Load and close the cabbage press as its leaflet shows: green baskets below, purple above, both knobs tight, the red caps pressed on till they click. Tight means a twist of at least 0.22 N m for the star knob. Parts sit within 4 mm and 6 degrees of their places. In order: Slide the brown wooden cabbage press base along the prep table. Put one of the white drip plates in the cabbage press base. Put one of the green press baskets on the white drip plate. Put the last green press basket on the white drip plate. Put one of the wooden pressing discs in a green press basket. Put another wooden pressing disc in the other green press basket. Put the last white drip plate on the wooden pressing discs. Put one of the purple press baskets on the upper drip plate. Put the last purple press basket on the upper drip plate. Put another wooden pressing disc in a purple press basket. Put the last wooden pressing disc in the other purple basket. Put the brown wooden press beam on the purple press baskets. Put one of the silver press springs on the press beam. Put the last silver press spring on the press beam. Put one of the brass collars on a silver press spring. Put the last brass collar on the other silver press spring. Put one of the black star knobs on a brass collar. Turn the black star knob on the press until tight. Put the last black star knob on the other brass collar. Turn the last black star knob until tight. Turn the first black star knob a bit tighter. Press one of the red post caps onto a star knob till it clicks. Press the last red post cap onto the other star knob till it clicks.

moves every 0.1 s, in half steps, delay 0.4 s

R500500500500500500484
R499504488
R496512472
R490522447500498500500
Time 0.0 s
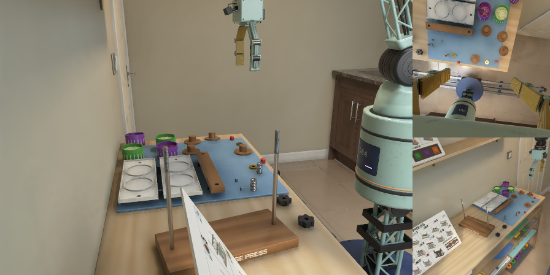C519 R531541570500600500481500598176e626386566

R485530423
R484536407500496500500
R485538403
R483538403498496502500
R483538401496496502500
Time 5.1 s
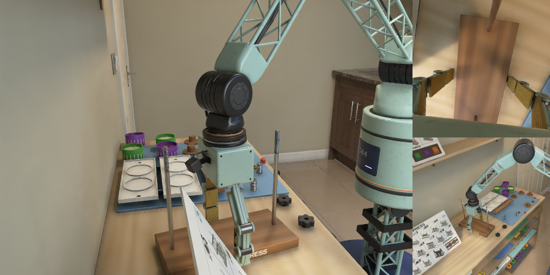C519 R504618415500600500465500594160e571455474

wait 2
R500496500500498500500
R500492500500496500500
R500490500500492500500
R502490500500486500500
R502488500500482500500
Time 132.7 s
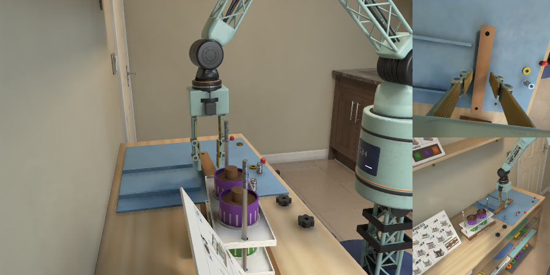C519 R494608504500600500598500519055e563429527

hold
hold
R500500500500500500475
hold
hold
hold
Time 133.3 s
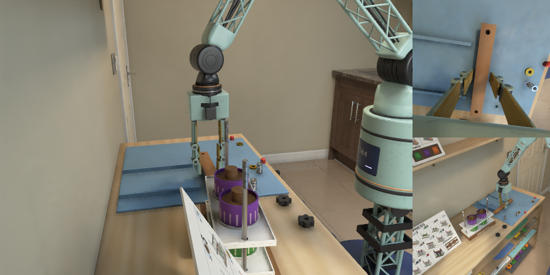C519 R494610504500600500598500519055e561430527

hold
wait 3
R500482500
R504460498
R517436485
R532422470500502500500
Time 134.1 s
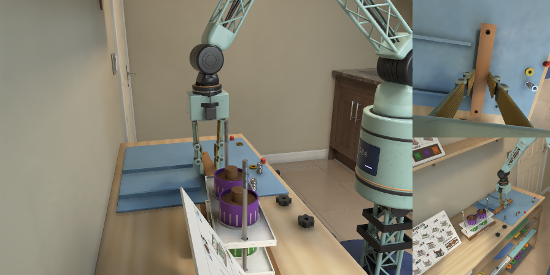C519 R494610504500600500598500519039e561430527

R543416459502502498500
R549418453502502498500
R549422453500502496500
R549420453500502496500
R548422451498502496500
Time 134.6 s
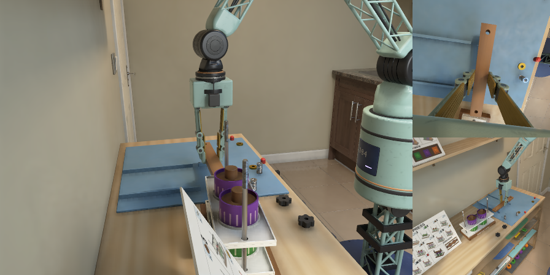C519 R498597501499600500598501518039e570422527

R550424447
R544426443500502496500
R537428434500504496500
R527434426
R520440419498502496500
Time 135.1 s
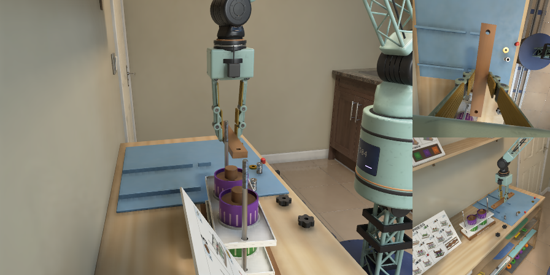C519 R511575488498600500599502515039e590408524

R510450410498502498500
R501456404498502498500
R491466401
R481476398498502500500
R475484398
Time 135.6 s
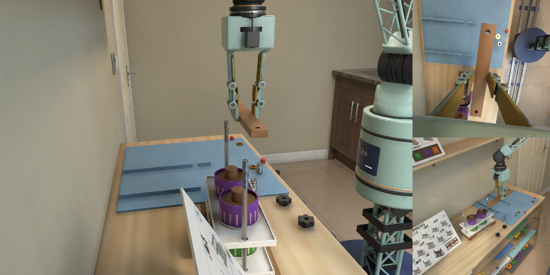C519 R521556469499600501599501513039e603402520

R469488398496502500500
R467492399
R467494403496502502500
R472496416
R477502434
